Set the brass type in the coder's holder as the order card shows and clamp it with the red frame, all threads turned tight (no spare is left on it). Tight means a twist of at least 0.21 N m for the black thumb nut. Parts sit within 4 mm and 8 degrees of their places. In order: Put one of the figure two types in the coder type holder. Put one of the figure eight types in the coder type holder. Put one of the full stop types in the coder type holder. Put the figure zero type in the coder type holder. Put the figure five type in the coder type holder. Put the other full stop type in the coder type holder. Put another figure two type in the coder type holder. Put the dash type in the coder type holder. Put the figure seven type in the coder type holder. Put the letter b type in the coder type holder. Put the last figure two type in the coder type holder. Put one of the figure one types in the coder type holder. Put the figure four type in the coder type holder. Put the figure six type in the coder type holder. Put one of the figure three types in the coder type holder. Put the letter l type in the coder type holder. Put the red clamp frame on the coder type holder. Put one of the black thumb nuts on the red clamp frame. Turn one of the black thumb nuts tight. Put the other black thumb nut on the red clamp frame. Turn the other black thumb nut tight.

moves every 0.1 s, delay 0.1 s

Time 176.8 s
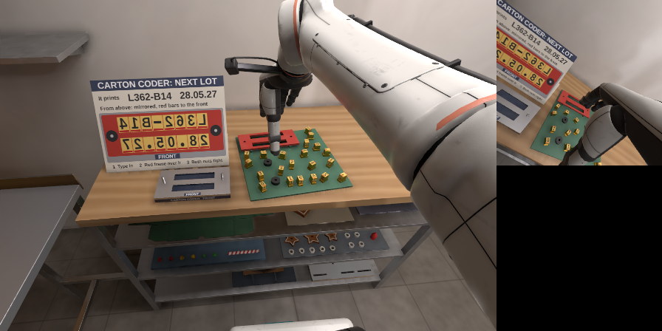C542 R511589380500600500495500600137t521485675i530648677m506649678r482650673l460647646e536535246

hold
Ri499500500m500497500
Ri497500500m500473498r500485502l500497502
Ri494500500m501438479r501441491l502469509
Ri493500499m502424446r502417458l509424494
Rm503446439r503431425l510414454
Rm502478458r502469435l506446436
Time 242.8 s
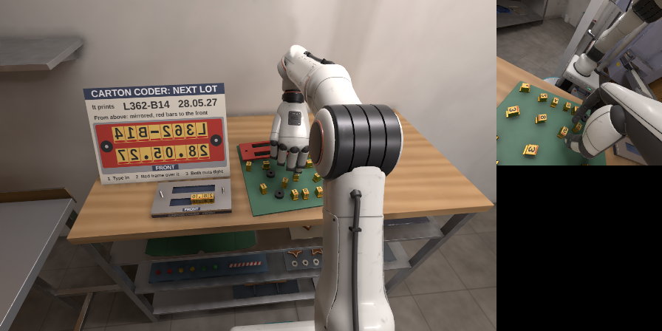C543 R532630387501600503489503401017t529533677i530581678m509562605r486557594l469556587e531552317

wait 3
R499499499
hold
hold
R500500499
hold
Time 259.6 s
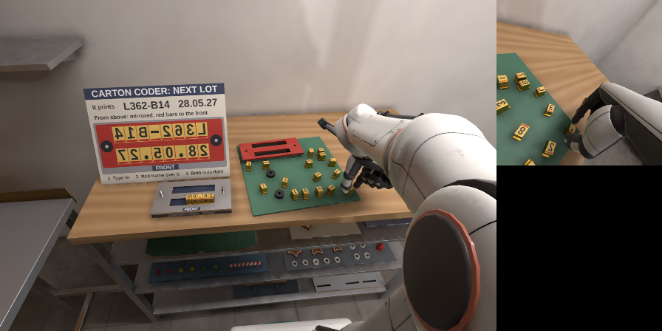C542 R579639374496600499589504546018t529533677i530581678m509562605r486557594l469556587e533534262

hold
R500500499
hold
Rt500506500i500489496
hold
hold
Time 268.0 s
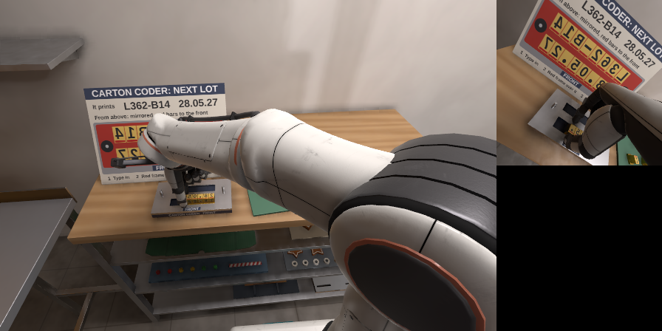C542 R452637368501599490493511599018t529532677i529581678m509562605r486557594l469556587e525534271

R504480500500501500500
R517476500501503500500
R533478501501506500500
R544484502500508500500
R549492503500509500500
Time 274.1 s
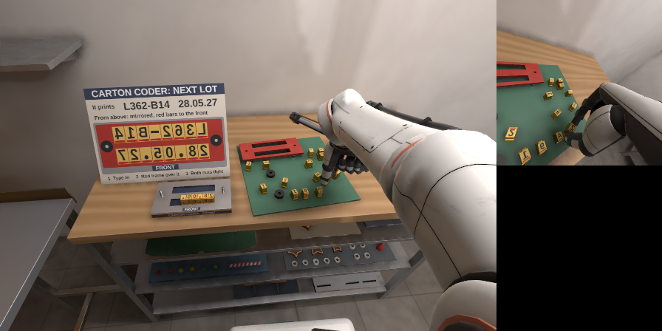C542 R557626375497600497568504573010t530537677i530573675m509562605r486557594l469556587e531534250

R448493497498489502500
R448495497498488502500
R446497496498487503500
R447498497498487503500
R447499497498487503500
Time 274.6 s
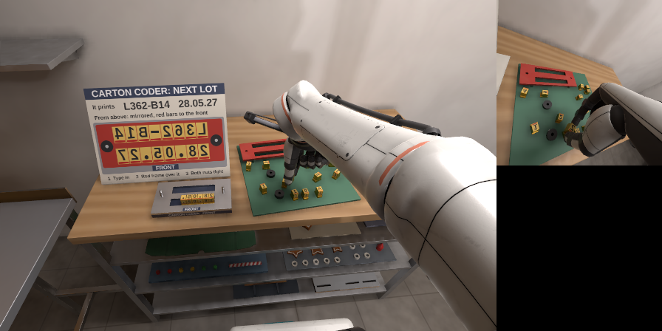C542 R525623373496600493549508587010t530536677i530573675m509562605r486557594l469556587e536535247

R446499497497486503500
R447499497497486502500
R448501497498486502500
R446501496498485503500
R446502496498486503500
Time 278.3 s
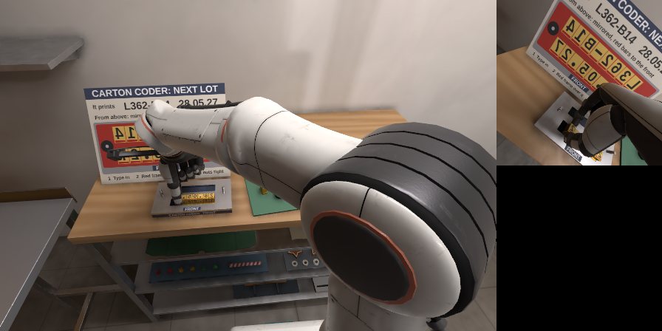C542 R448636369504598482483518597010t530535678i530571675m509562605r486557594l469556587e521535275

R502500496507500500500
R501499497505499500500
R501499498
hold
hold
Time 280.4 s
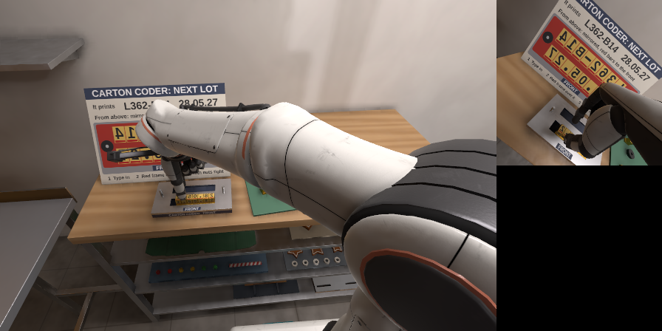C542 R455628371503600492484508598017t529533677i530581678m509562605r486557594l469556587e528534268

R548492524500503501500
R548496523501503500500
R550497524501503499500
R550497524501503499500
R548498524501503500500
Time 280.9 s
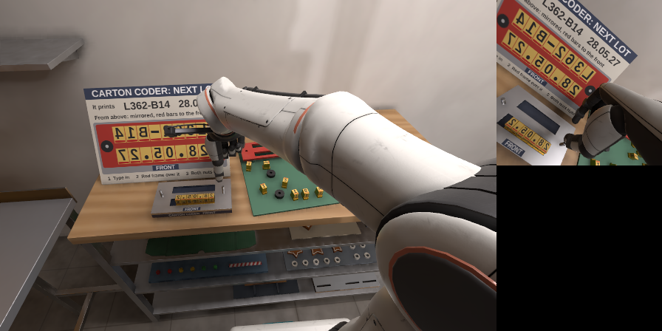C542 R479625383502600492488508599017t529533677i530581678m509562605r486557594l469556587e531534266

R549499524501503500500
R549499523502503499500
R549499524502504499500
R548500523501504499500
R549501524501503499500
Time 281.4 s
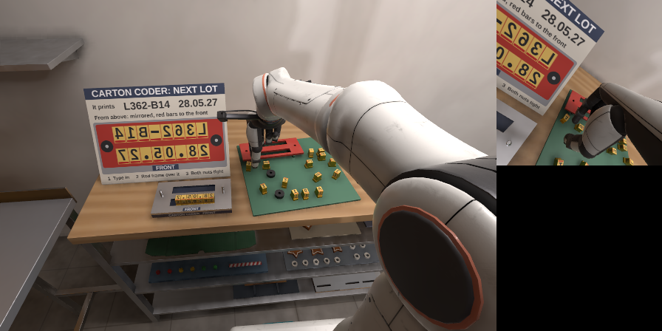C542 R506625396500600494494506600017t529533677i530581678m509562605r486557594l469556587e531534268

R549501524502503500500
R548503523501504500500
R548504523501504499500
R548504524502503499500
R547505524502503499500
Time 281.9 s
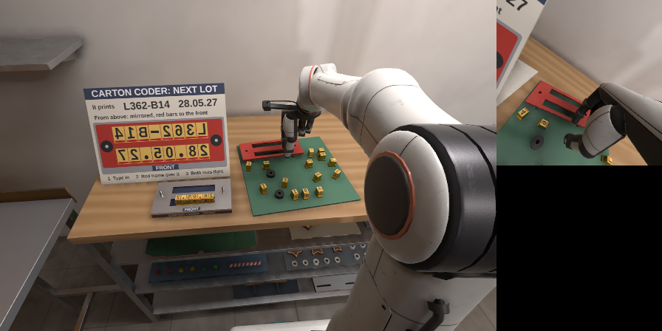C543 R533626410500600495500505600017t529533677i530581678m509562605r486557594l469556587e533535279

R548506523501503499500
R546506522501502500500
R536504517502502500500
R525503512
R512501506
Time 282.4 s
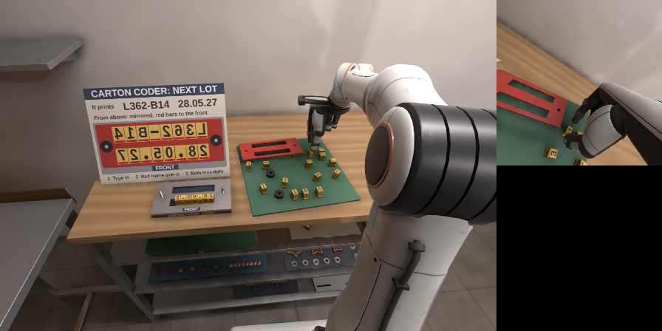C543 R556629421499600496504504600017t529533677i530581678m509562605r486557594l469556587e538539292

R503500501
hold
hold
hold
R500499499
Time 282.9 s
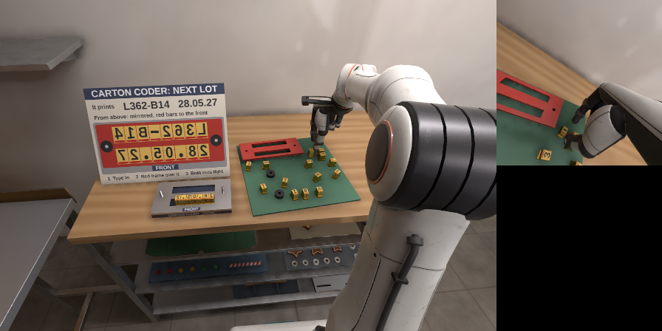C543 R558630422500600497505503600017t529533677i530581678m509562605r486557594l469556587e539540293

hold
R499499498
hold
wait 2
R498504499
R496509499
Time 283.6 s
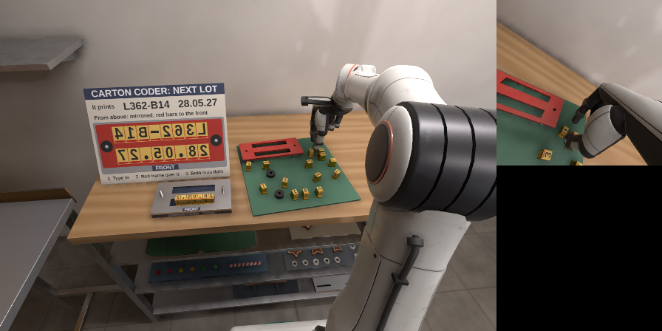C543 R558630422500600497505503600017t529533677i530581678m509562605r486557594l469556587e539539293

R497513499
R499514499
R500514500
R500511500500500500500
R500506500
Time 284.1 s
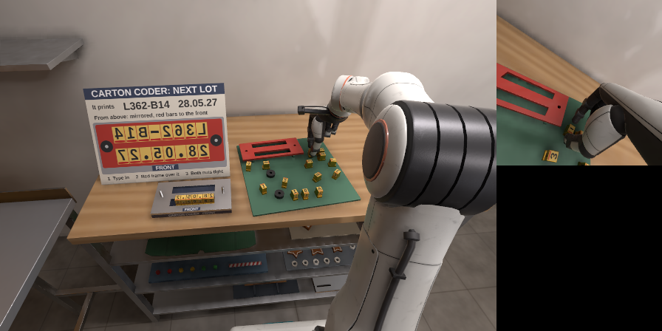C543 R556638422500600496505504600017t529533677i530581678m509562605r486557594l469556587e539540295

hold
hold
hold
Rt500506500i500490496
hold
Rt499505500
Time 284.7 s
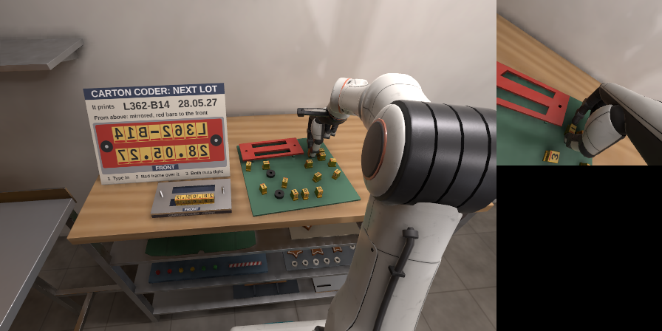C543 R556639423500600496505504600012t529535677i530575676m509562605r486557594l469556587e540541296

Rt499506499i500494498
Rt498508498i499491497
Rt499511497i499488495
Rt499511497i498487494
Rt502512497
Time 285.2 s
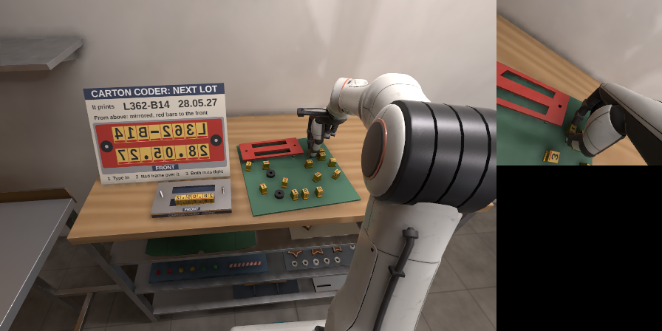C543 R556639423500600496505504600010t527536677i530572675m509562605r486557594l469556587e540541296

Rt504513498i499487494
hold
hold
hold
R500489499
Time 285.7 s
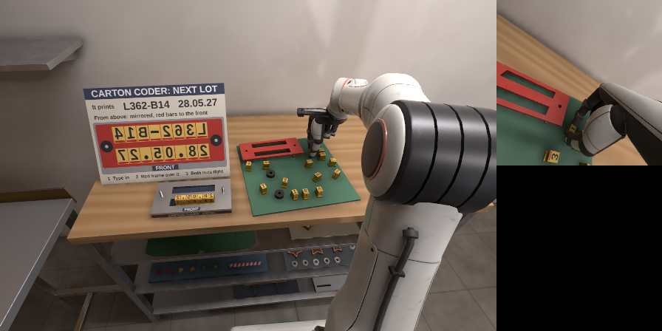C543 R556639423500600496505504600010t530536678i530572675m509562605r486557594l469556587e540541296

R499478498
R490469495499500500500
R479469491
R467476486498499500500
R458486482498498500500
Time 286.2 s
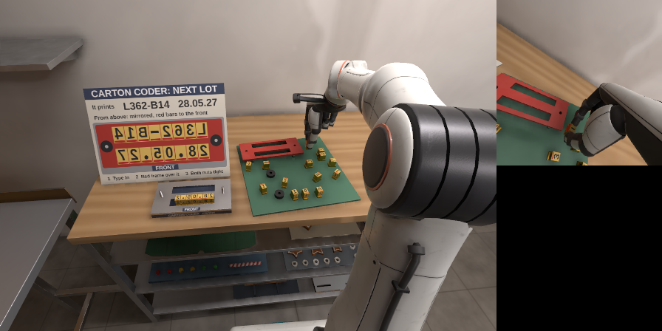C543 R548625419500600495504505600010t530536678i530572675m509562605r486557594l469556587e536538289

R453492480498498500500
R454495480497498501500
R454496480
R454497480497499501500
R454497480497498500500
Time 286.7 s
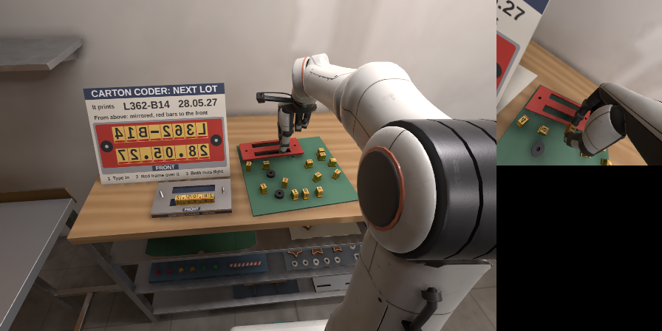C543 R525623410500600492502508600010t530536678i530572675m509562605r486557594l469556587e532536281

R454498480497498500500
R454499480497498501500
R454499481498498501500
R455500481498498501500
R455501480497498501500
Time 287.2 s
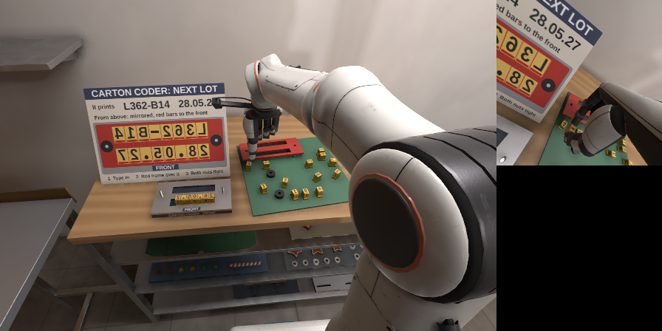C542 R499623399501599488498512599010t530536678i530572675m509562605r486557594l469556587e529535276

R455503480497498501500
R454503480497498501500
R454504480497498501500
R454504481498498501500
R456505481498499501500
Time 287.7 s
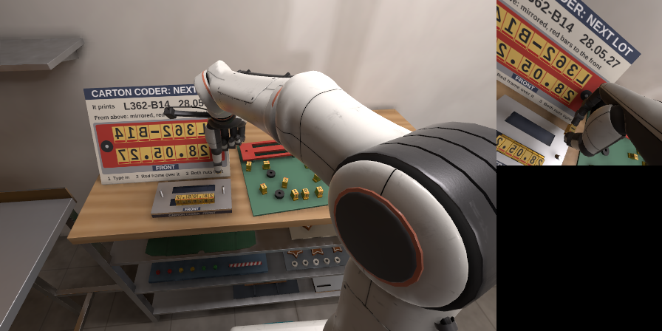C542 R471625387501599484495516598010t530536678i530572675m509562605r486557594l469556587e525535276

R459505482498499501500
R467505485498499501500
R478503490498499501500
R490501495
R498500498
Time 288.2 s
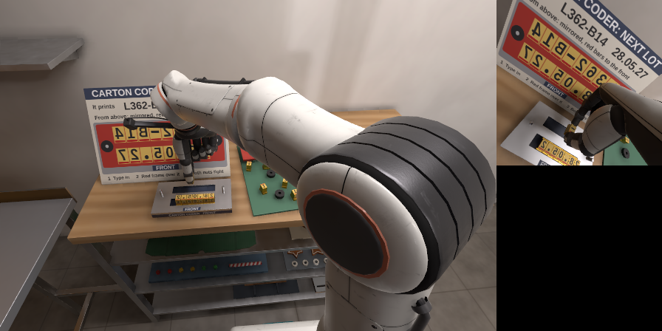C542 R455628381501598481494519598010t530536678i530572675m509562605r486557594l469556587e521536279

hold
hold
hold
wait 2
R502498500
hold
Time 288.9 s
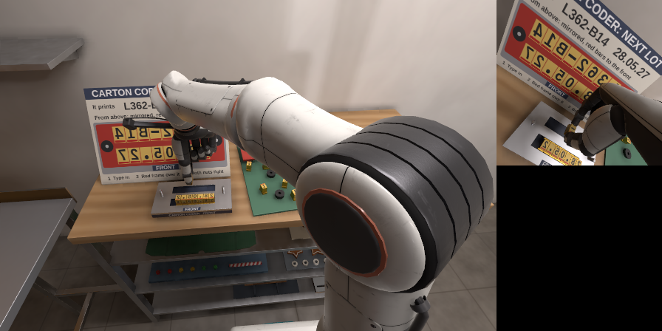C542 R455628381501598480493520598010t530536678i530572675m509562605r486557594l469556587e521536279

hold
R501499499
hold
R500501499500499500500
R499505499499498499500
R499510499499498498500
R500514499499499499500
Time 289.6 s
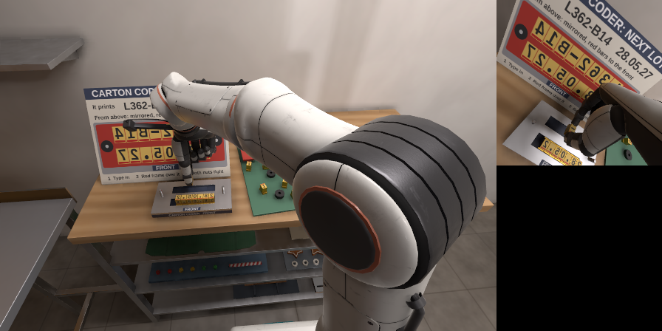C542 R455629381502598480492520598010t530536678i530572675m509562605r486557594l469556587e520536280

R501514499
R501511499
R501506499
R501502500
R501500501
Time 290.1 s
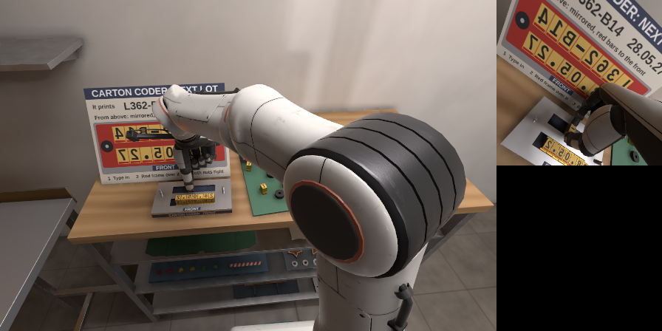C542 R455636381503598479491521597010t530536678i530572675m509562605r486557594l469556587e519537282

R501500502
R501500501501500500500
R501500499503500501500
R502500497506500501500
R502500496507500500500
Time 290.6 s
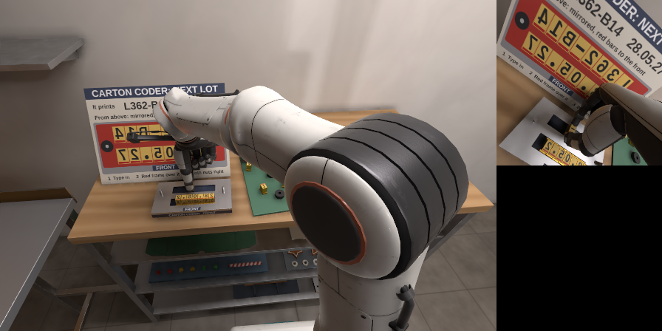C542 R454636381502598482491518598010t530535678i530571675m509562605r486557594l469556587e519537281

R501499496507500500500
R501500497505500501500
R501499497503500501500
hold
hold
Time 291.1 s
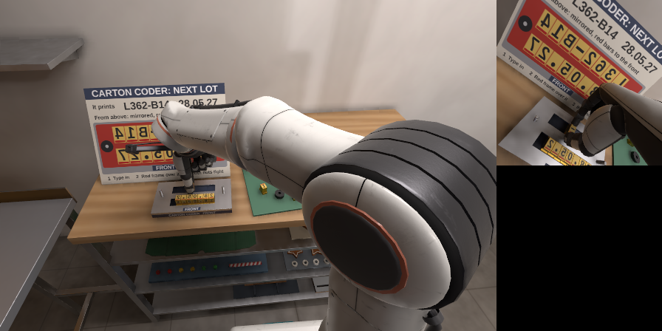C542 R454637380502600491491509599010t530535678i530571675m509562605r486557594l469556587e521536277

hold
Rt502491500i500510503
Rt503486499
Rt504482498i500510502
Rt500495499i500505501
Rt497503501i500499500
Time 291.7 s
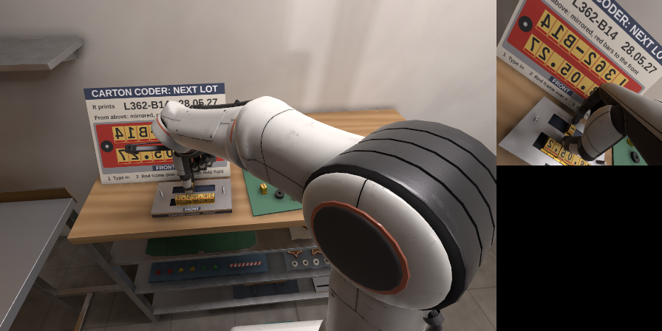C542 R455637380502600491491509599026t533525677i530580677m509562605r486557594l469556587e522535277

R501500499t495512502
Rt493511502
Rt496513501i500499500
Rt500503499
Rt504498498
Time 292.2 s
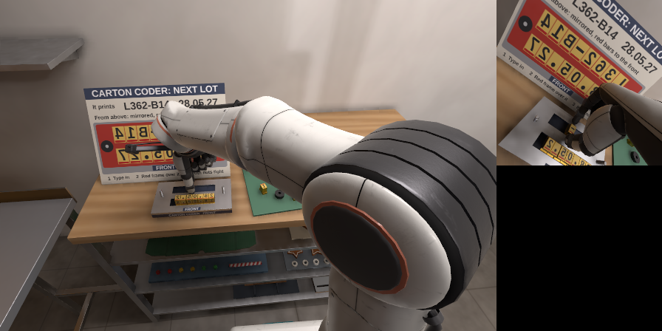C542 R455637380502600491491509599014t526536679i530579678m509562605r486557594l469556587e521535277

Rt507493496
Rt509491496
R501498500t503496499i500501500
R501489500t497501501
R504479500501501500500t494504502
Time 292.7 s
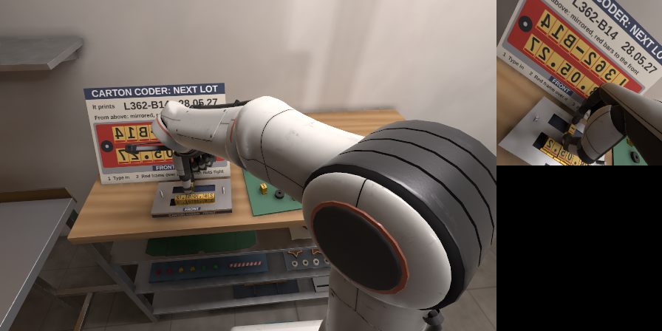C542 R455637380502600491491509599022t535528674i530579678m509562605r486557594l469556587e521535277

R518475505501506500500t496504502
R534479510500511500500
R544486514500515500500
R548492516501517500500
R550496516501518499500
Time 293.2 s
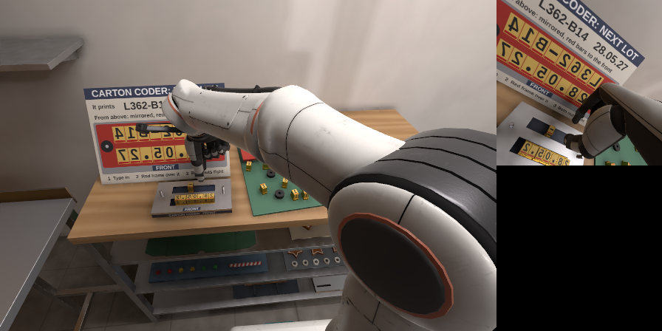C542 R469626385500600492509508599017t529533677i530580678m509562605r486557594l469556587e526534272

R549497515500519499500
R547498515500519499500
R546499514501519499500
R545500513501519498500
R544499514501519498500
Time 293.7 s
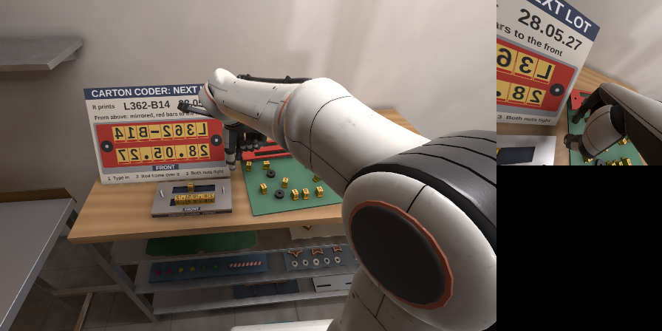C542 R492625392496600493540508591017t529533677i530580678m509562605r486557594l469556587e528534273

R541499514501518498500
R541500513500519498500
R541501512500519499500
R540501513501518499500
R542502513501519498500
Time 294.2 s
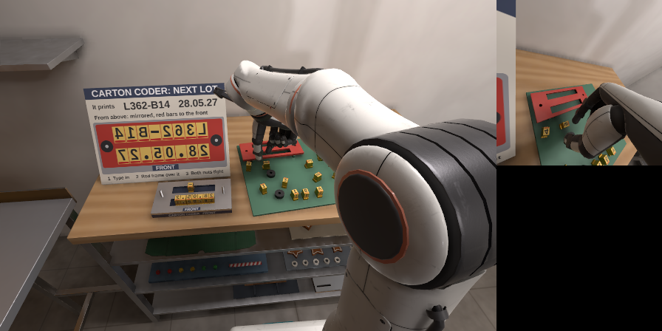C542 R517625401495600495572507569017t529533677i530580678m509562605r486557594l469556587e528536281

R543503513500519498500
R544503514500518498500
R545504515501518498500
R547505515501519499500
R547505515500519499500
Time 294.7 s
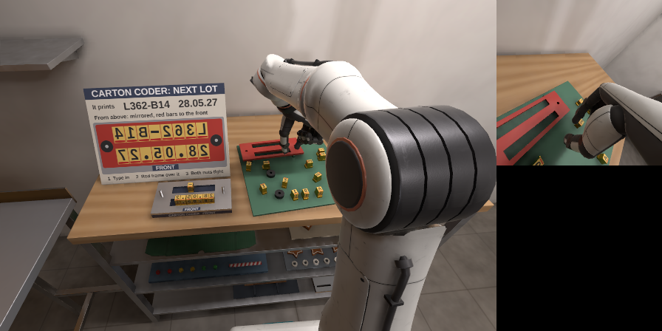C543 R539626408495600498590505543017t529533677i530580678m509562605r486557594l469556587e528538290

R548505515500518498500
R546506515500516498500
R538506512501513498500
R526504507501509498500
R514501503501505499500
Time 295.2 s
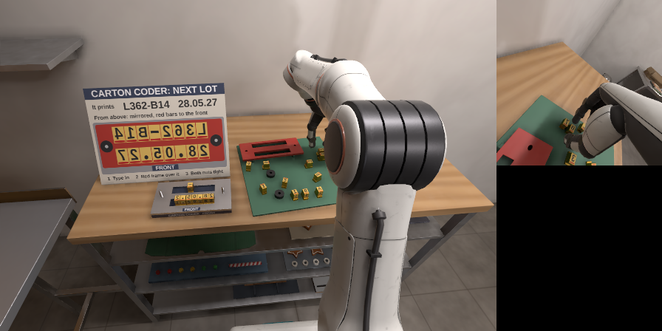C543 R563629416496600499599505513017t529533677i530580678m509562605r486557594l469556587e532545305

hold
R500499500500500499500
hold
hold
hold
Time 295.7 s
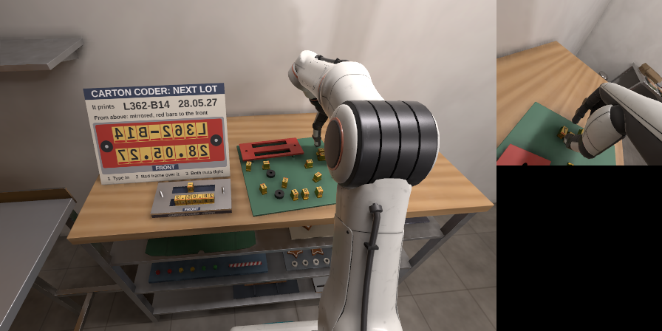C543 R567630417497600500600503508017t529533677i530580678m509562605r486557594l469556587e533546307

hold
hold
R499499498
hold
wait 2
R500504502
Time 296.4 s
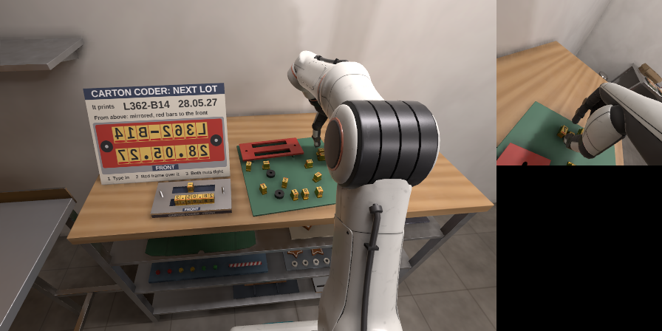C543 R566630417497600500600503509017t529533677i530580678m509562605r486557594l469556587e533546307

R500509504
R500514503
R500515500501500501500
R501514499
R502511499
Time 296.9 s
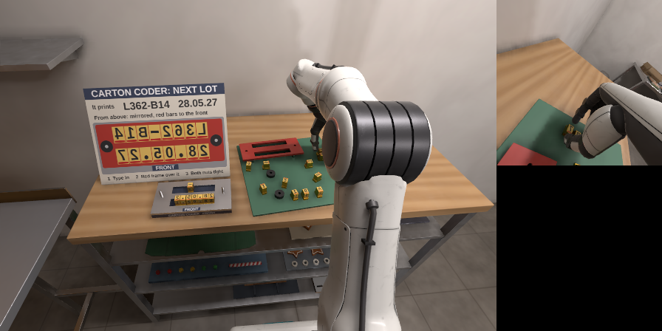C543 R566636418496600500600504509017t529533677i530580678m509562605r486557594l469556587e533547309

hold
R501501499
hold
R500499499
Rt500506500i500490497
hold
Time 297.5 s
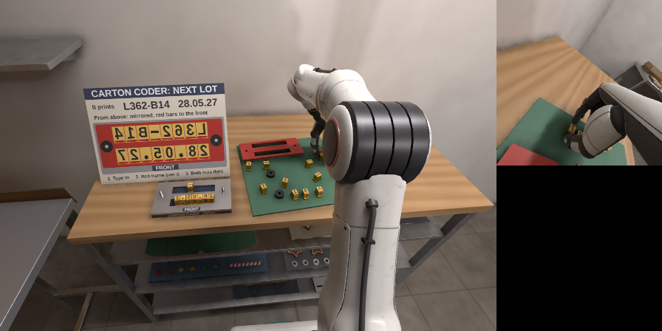C543 R567639418496600500600504509017t529533677i530580678m509562605r486557594l469556587e534548310

hold
Rt499506499i499494497
Rt499508498i499492496
Rt499511497i499490495
Rt499512497i499488494
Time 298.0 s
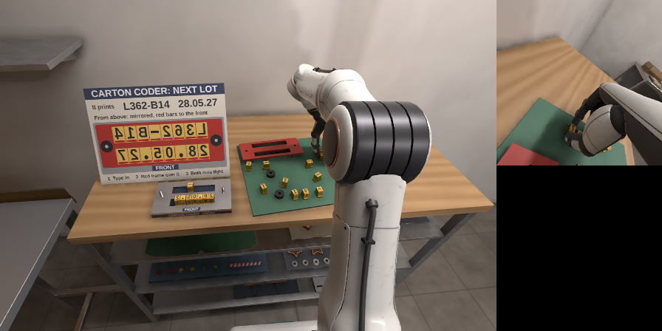C543 R567639418496600500600504509010t528536677i529573675m509562605r486557594l469556587e534548310

Rt500513497i499487494
Rt503513498
hold
hold
hold
